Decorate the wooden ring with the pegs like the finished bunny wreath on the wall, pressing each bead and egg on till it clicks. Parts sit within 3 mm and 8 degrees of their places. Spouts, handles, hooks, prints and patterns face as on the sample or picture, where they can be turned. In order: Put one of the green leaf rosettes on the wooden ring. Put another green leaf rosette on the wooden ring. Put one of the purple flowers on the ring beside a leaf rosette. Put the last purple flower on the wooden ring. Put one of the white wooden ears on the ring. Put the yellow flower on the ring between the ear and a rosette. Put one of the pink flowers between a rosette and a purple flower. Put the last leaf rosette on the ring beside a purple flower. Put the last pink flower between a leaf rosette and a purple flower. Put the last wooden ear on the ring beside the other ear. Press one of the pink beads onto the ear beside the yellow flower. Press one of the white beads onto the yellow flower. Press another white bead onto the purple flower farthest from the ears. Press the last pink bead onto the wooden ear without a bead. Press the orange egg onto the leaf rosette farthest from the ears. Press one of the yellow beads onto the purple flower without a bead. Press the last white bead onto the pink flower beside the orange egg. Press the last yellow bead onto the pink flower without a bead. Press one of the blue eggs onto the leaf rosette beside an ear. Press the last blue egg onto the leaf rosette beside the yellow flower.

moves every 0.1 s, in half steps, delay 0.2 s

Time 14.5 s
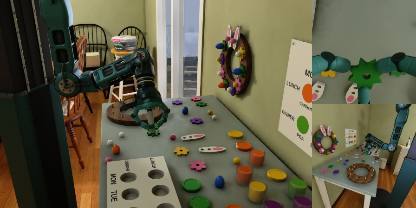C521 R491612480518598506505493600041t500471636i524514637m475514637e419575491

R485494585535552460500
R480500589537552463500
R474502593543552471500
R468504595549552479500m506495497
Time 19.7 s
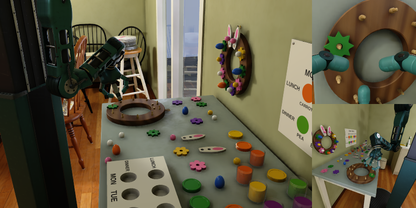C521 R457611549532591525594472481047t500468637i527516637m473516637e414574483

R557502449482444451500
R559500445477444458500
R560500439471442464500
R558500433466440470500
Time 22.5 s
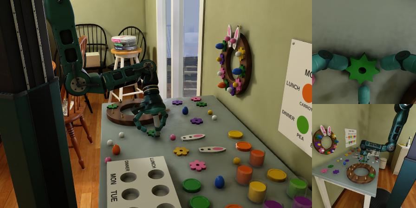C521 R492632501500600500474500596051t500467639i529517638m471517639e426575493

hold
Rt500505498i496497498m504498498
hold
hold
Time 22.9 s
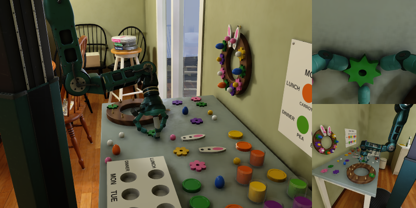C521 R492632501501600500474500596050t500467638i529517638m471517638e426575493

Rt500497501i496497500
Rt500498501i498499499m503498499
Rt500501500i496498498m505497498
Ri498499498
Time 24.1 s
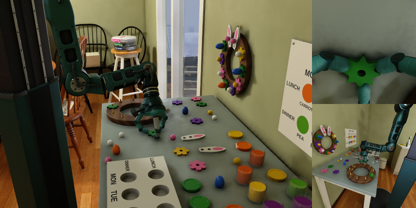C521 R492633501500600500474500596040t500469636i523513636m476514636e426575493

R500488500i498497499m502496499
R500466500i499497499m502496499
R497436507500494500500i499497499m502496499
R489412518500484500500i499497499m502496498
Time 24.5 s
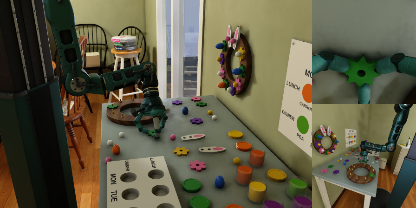C521 R491631501500600500474500596040t500469637i523513636m477513636e426575493

R474410539500470500500i499497499m502496498
R457430561500454500500i499497499m502496498
R444456580500444500500i499497499m501496499
R437484590501442502500i499497499m501496499
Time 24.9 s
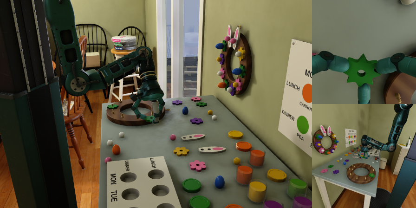C521 R488614506501600500460500591040t500469637i523513636m477513636e424575493

R442504584500446503500i499497499m501496499
R452518567501454502500i499497499m502496498
R470520544501468502500i499497499m502496498
R485512521i499497499m502496498
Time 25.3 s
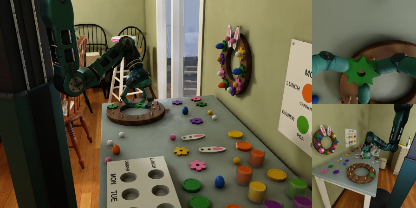C521 R476611523500600499428501569040t500469637i523513636m477513636e420575490

Ri499497499m501496499
R500502500i499497499m501496499
Ri499497499m501496499
R504514495i499497499m502496499
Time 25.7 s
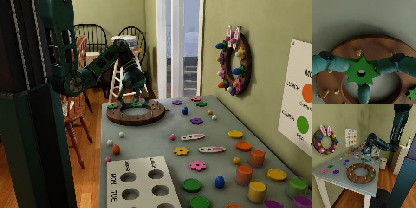C521 R473614527500600500421500561040t500469637i523513636m477513636e419575489

R509536489i499497499m502496499
R508548487i499497499m502496499
R504544492502500499500i499497499m501496498
R502536499i499497499m501496498
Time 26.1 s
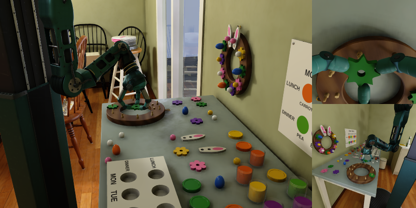C521 R475620526499600500421499562040t500469637i523513636m477513637e418575488

R500532500i499497499m501496498
R500524500i499497499m502496499
R500512500i499497499m502496499
Ri499497499m501496499
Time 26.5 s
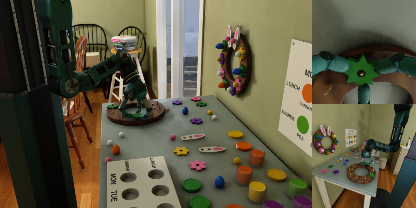C521 R475626525500600501421500562040t500469637i523513636m477513636e417575487

Ri499497499m502496499
Ri499497499m502496499
Rt500502499i500498499m501498499
Rt500500499i499500500m500500499
R500496500t500499501i501501500m499501500
R500486500t500499502
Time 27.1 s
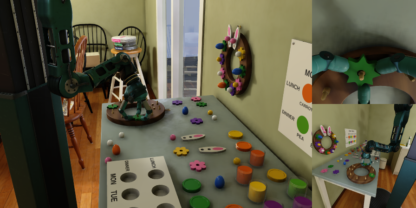C521 R475627525500600501421500562040t500469636i523513636m477514636e417575487

R510466500
R527446500500502500500
R552444500500506500500i503502500m497502500
R580458501500510500500t500500498
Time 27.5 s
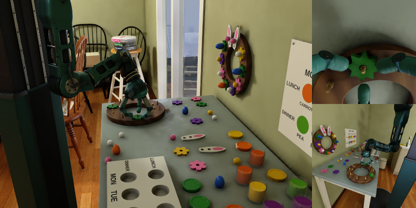C521 R477620525500600501421500562042t500468638i524514636m476514636e419575489

R599476500498510501500t500501498
R606490500498510501500
R606498500499510498500
R606498502499512498500
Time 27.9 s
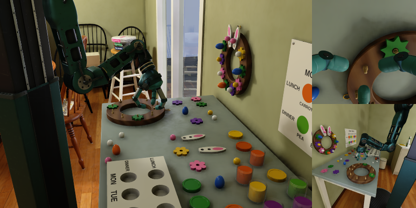C521 R495614525499600501426499567046t500468636i527515636m473516636e432574499

R604498501499512498500i501500500
R604500501500510497500
R604506501500510497500
R604512501502512499500
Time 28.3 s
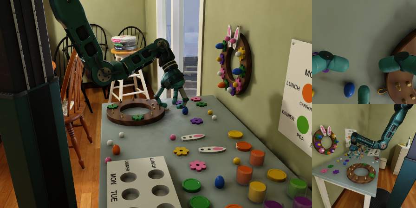C521 R517614526500600500431500573047t500468636i527516636m473516636e449569507

R589522500500510500500
R563534499499508498500
R534532500
R513518501500502497500
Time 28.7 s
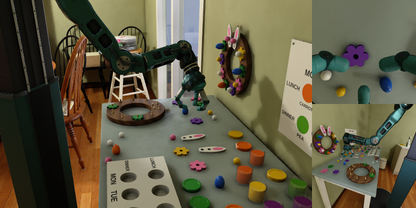C521 R536619525499600500437499578047t500469636i528516636m473516636e465560511

hold
R497500500
hold
hold
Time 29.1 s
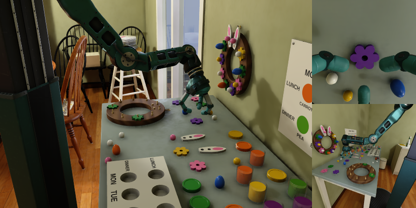C521 R537621526500600500438500578047t500469636i528516636m473516636e466559512

R500522500t500499501i501500501m499501501
R498542501
R497550500
R500544500500500500500
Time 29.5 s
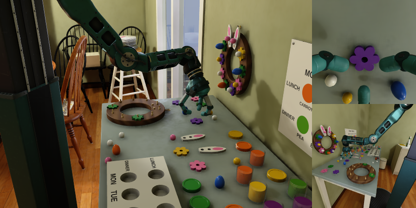C521 R537625526500600500438500578048t500468637i528516637m472516637e467558512

R500534500
R500522500
R500510500
hold
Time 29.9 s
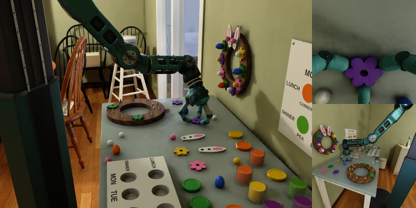C521 R537633526500600500438500578048t500468637i528516637m472516637e468557513

hold
R500504500t500502500i498499500m502499500
Rt500505500i496497500m504498500
hold
Rt500504500i496497500m505497500
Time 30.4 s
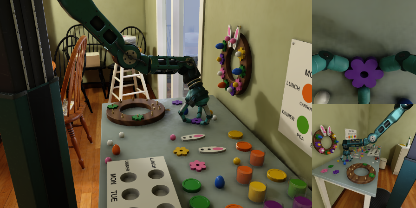C521 R537633526500600500438500578047t500469637i528516637m473516637e469557513

Ri496498500m505497500
Rt500501499i498499499m502499499
Rt500503498i496498498m503498498
Rm504498497
Rt500504498
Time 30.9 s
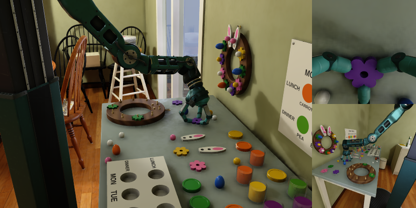C521 R537633526501600500438500578039t500472636i524514636m476514636e469557513

hold
R499500498
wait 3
R497480500
R496456501
R490426503500498500500
R476412505
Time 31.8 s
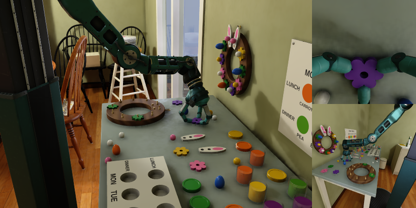C521 R537630525500600500438500578039t500472636i524514636m476514636e467558512

R451412508500494500500
R427428511498490501500
R407454515500486503500
R397478518500484503500
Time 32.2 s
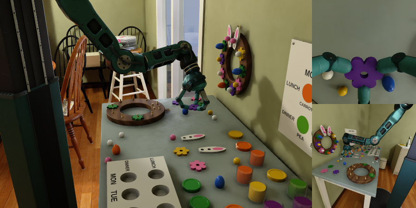C521 R530613527501600500435500576039t500472636i524514636m476514636e458564510

R390492518501482502500
R390498518500480500500
R391502517498478501500
R391502517500476503500
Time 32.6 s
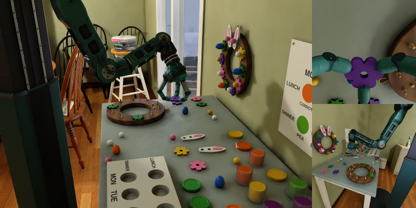C521 R509608530501600500427500568039t500472636i524514636m476514636e441571506

R391500517501474502500
R392500519501472502500
R392502519500470503500
R392502519500466503500
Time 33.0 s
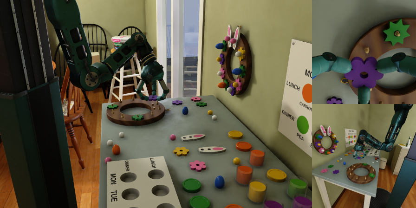C521 R486609534501600500416501554039t500472636i524514636m476514636e427574498

R397502518501464502500
R403504516501464502500
R410508516501464502500i497497498m503497498
R417512516501464502500
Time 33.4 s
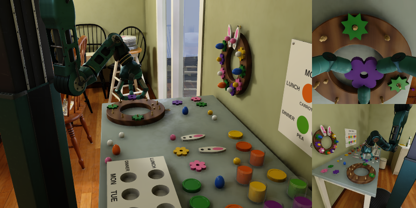C521 R462609538501600500404501529039t500472636i524514636m476514636e419575487

R435522513501468502500
R454528508500476503500
R476520505500488503500t500503499i497497498m503497498
R492508503501496502500i497497498m503497498
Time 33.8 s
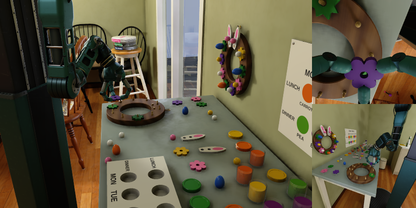C521 R449612540501600500400501509039t500472636i524514636m476514636e418574480

Ri497497498m503497498
R500500500i497497498m503497498
R500504500i497497498m503497498
R502522496i497497498m503497498
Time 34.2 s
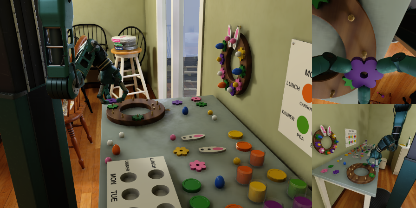C521 R447614541500600500400500505039t500472637i524514636m476514636e418574479

R506544491i497497498m503497498
R504546492i497497498m503497498
R502538496502500499500i497497498m503497498
R500532500i497497498m503497498
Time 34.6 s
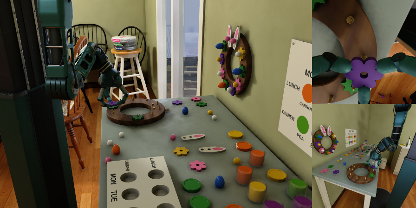C521 R448620539500600500400500506039t500472637i524514636m476514636e418574476

R500528500i497497498m503497498
R498516501i497497498m503497498
Ri497497498m503497498
Ri497496498m503497498
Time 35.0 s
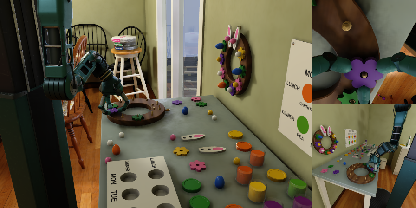C521 R448626539500600500400500506039t500472637i524514636m476514636e418574475

Ri497496498m503497498
Ri498497499m502498499
Rt500501500i499499500m501499500
Rt500499500i501500500m499500500
Rt500498500i501501500m499501500
Rt500497500i502501500m498501500
Ri502501500m498501500
